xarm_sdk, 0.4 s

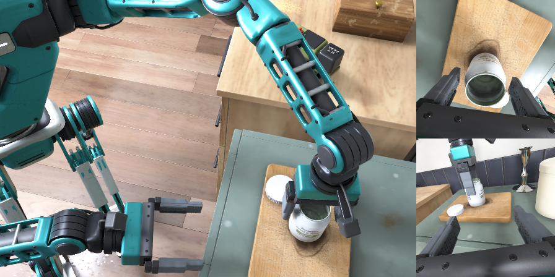R 495 204 98, 49 86 -14, 87 -50 0, 94. L 565 409 91, 0 0 -100, -56 -83 0, 84. Camera 741 68 791, -48 31 -82, 53 85 1
right.set_servo_cartesian([495.2, 204.2, 97.7, 179.0, -82.0, 61.3])
right.set_gripper_position(850)
left.set_servo_cartesian([564.8, 409.1, 90.9, 179.8, 0.0, -34.2])
left.set_gripper_position(763)

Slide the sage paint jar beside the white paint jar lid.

right.set_servo_cartesian([495.1, 204.3, 97.8, 178.6, -82.0, 61.7])
left.set_servo_cartesian([564.7, 409.3, 152.6, 179.9, 0.0, -34.3])
left.set_gripper_position(850)
